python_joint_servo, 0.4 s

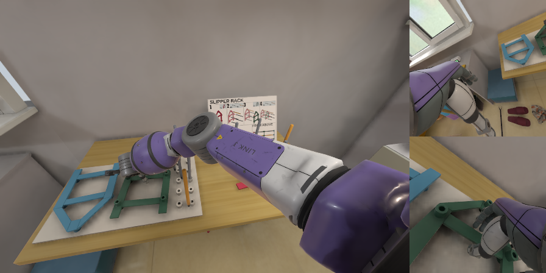R joints 99 7 -119 56 53 -59 102, 632 -65 36, 0 0 -100, 88 -47 0, 36, tips 15 22 124, 24 72 126, 6 73 125, -10 40 66. L joints -1 61 72 125 83 -105 7, 295 456 366, 0 0 -100, -100 0 0, 96, tips 15 12 123, 21 -106 124, 4 -106 125, -13 -107 122. Torso joints 469. Base. Head -34 38. Camera 140 -48 590, 65 -44 -62, -56 -83 0
right.servo_j([1.735, 0.114, -2.074, 0.985, 0.930, -1.033, 1.789])
right.gripper.move(0.036)
right.move_thumb(0.015, 0.022, 0.124)
right.move_index(0.024, 0.072, 0.126)
right.move_middle(0.006, 0.073, 0.125)
right.move_ring(-0.010, 0.040, 0.066)
left.servo_j([-0.024, 1.056, 1.253, 2.186, 1.451, -1.836, 0.126])
left.gripper.move(0.096)
left.move_thumb(0.015, 0.012, 0.123)
left.move_index(0.021, -0.106, 0.124)
left.move_middle(0.004, -0.106, 0.125)
left.move_ring(-0.013, -0.107, 0.122)
torso.move(0.469)
base.move(0.000, 0.000, 0.000)
head.move(-0.593, 0.663)

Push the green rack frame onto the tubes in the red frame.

right.servo_j([1.734, 0.113, -2.074, 0.985, 0.928, -1.033, 1.791])
right.gripper.move(0.029)
right.move_thumb(0.015, 0.026, 0.124)
right.move_index(0.024, 0.068, 0.126)
right.move_middle(0.006, 0.069, 0.126)
